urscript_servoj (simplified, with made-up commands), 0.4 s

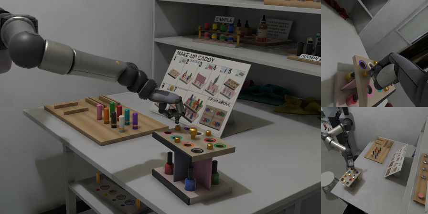R joints 89 136 71 113 -156 -47 86, 199 -638 927, 14 -28 -95, 25 -92 31, 0, tips 18 37 67, 15 36 103, 5 36 62, -9 33 56. Torso joints 792. Base. Camera -838 -1145 1327, 84 46 -30, 48 -88 2
servoj([1.5620, 2.3668, 1.2444, 1.9768, -2.7226, -0.8259, 1.5041])
rq_move(255)
set_thumb([0.018, 0.037, 0.067])
set_index([0.015, 0.036, 0.103])
set_middle([0.005, 0.036, 0.062])
set_ring([-0.009, 0.033, 0.056])
set_torso([0.792])
set_base([0.000, 0.000, 0.0000])

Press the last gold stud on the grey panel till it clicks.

servoj([1.4126, 2.2575, 1.3663, 1.6463, -2.3788, -0.5057, 1.1842])
set_index([0.014, 0.040, 0.104])
set_base([0.000, 0.000, -0.0002])
